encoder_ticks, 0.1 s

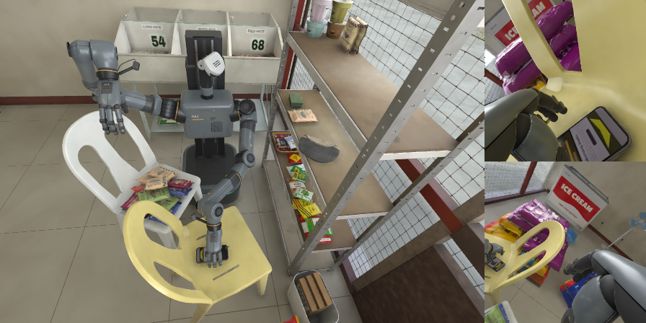R joints 125 93 -71 82 -79 105 -161, 449 -303 995, 0 0 -100, 100 0 0, 96, tips 17 -13 122, 29 106 123, 6 107 125, -18 107 121. L joints 60 6 -44 51 19 -65 49, 745 -13 460, 0 1 -100, -100 1 0, 96, tips 17 11 123, 29 -104 124, 6 -105 125, -18 -105 121. Torso joints 221. Camera 1162 9 1525, -67 13 -73, 13 99 6
3472,3111,1245,2976,1147,3237,216,96,17,-13,122,29,106,123,6,107,125,-18,107,121,2734,2120,1545,2630,2262,1303,2601,96,17,11,123,29,-104,124,6,-105,125,-18,-105,121,221

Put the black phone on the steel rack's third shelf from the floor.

3472,3111,1245,2976,1148,3237,217,96,17,-13,122,29,106,124,6,107,125,-18,107,121,2738,2114,1543,2620,2261,1308,2604,96,17,12,123,29,-105,123,6,-104,125,-18,-105,121,221
